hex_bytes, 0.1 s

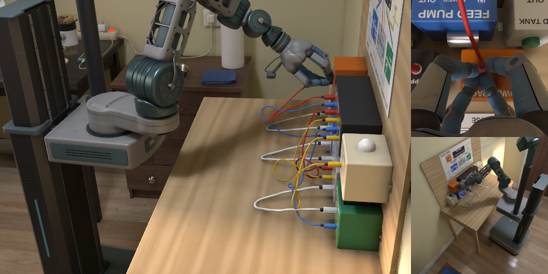R 330 572 1421, 78 61 -14, 55 -56 62, 1, tips 0 -12 154, 22 0 159, 0 8 154, -8 0 153. Base. Camera 1551, -2 47 88, 100 5 0

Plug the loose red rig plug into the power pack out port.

8137F27E5800800800E948007718418DC8008678008DD85B73280085A8038007FD
